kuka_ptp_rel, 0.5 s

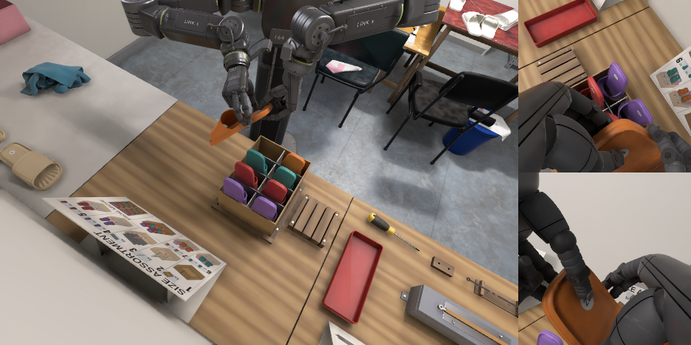R joints 85 62 -76 131 34 -66 103, 541 -155 1190, 48 42 -77, 87 -30 38, 65, tips 13 2 105, 20 79 105, 5 80 105, -8 36 47, -18 35 43. L joints 121 5 -106 77 109 -67 139, 545 -124 1211, 3 -73 -68, -49 -61 62, 10, tips 13 -28 105, 20 -50 105, 5 -50 105, -8 -34 55, -18 -33 50. Torso joints 786. Base. Camera 1003 -183 1690, -51 9 -86, -1 99 11

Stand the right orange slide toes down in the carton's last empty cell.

R: GRIP(74.1)
R: SET_thumb({thumb_x 0.1, thumb_y -14.3, thumb_z -0.2})
R: SET_index({index_x 0.2, index_y 8.7, index_z -0.5})
R: SET_middle({middle_x 0.0, middle_y 9.2, middle_z 0.1})
L: GRIP(0.0)
L: SET_thumb({thumb_x 0.6, thumb_y -10.1, thumb_z -3.8})
L: SET_index({index_x -0.9, index_y 6.1, index_z -1.9})
L: SET_middle({middle_x -0.8, middle_y 4.3, middle_z -2.6})
L: SET_ring({ring_x 0.0, ring_y 0.0, ring_z -3.9})
L: SET_little({little_x 1.6, little_y 0.0, little_z -3.8})
